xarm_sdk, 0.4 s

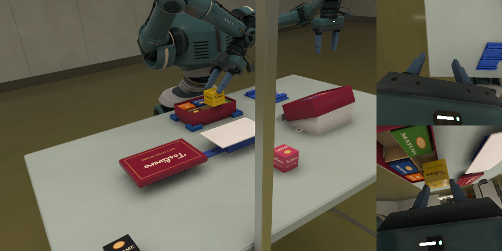R 318 -142 120, 6 -70 -71, 100 7 1, 49. L 327 399 156, 0 0 -100, -20 -98 0, 66. Base. Camera 1178 -726 469, -80 44 -42, 51 85 -8
right.set_servo_cartesian([317.6, -141.9, 120.3, 179.4, 44.8, 93.7])
right.set_gripper_position(380)
left.set_servo_cartesian([326.8, 399.1, 156.4, 179.9, 0.0, -11.3])
left.set_gripper_position(512)
base.move(0.0, 0.0, 0.0)

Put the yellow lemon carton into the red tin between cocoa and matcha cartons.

right.set_servo_cartesian([294.3, -145.0, 115.2, 180.1, 44.7, 90.7])
right.set_gripper_position(368)
left.set_servo_cartesian([326.9, 399.3, 156.4, 180.0, 0.0, -11.3])
base.move(-0.1, 0.1, 0.0)
